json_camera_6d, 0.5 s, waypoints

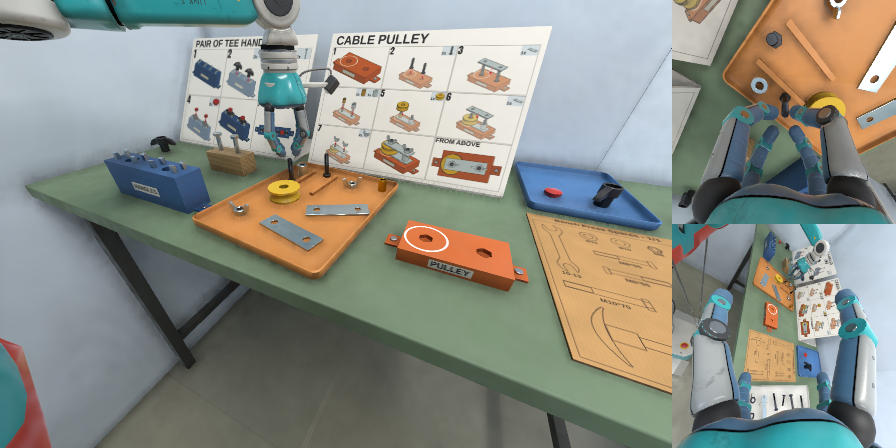R 333 -49 -97, -59 -6 81, 75 -40 52, 126, tips 0 -73 123, 72 0 123, 0 72 123, -72 0 123. L -93 -147 479, 0 83 56, 85 29 -43, 21, tips 0 18 123, 17 0 123, 0 -17 123, -17 0 123. Base. Head 35 34. Camera 223, 0 -83 -56
{"right": {"position": [0.333, -0.049, -0.097], "rotation": [-0.295, -0.913, -0.283, 0.753, -0.405, 0.519], "gripper": 0.126, "thumb": [0.000, -0.073, 0.123], "index": [0.072, 0.000, 0.123], "middle": [0.000, 0.072, 0.123], "ring": [-0.072, 0.000, 0.123]}, "left": {"position": [-0.093, -0.147, 0.479], "rotation": [0.519, -0.478, 0.709, 0.855, 0.295, -0.428], "gripper": 0.021, "thumb": [0.000, 0.018, 0.123], "index": [0.017, 0.000, 0.123], "middle": [0.000, -0.017, 0.123], "ring": [-0.017, 0.000, 0.123]}, "base": [0.000, 0.000, 0.000], "head": [0.611, 0.596]}

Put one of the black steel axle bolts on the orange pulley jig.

{"right": {"position": [0.333, -0.049, -0.097], "rotation": [-0.295, -0.912, -0.284, 0.753, -0.405, 0.519], "gripper": 0.126, "thumb": [0.000, -0.073, 0.123], "index": [0.072, 0.000, 0.123], "middle": [0.000, 0.072, 0.123], "ring": [-0.072, 0.000, 0.123]}, "left": {"position": [-0.091, -0.135, 0.486], "rotation": [0.511, -0.476, 0.715, 0.859, 0.297, -0.417], "gripper": 0.021, "thumb": [0.000, 0.017, 0.123], "index": [0.017, 0.000, 0.123], "middle": [0.000, -0.018, 0.123], "ring": [-0.017, 0.000, 0.123]}, "base": [0.000, 0.000, 0.000], "head": [0.611, 0.595]}
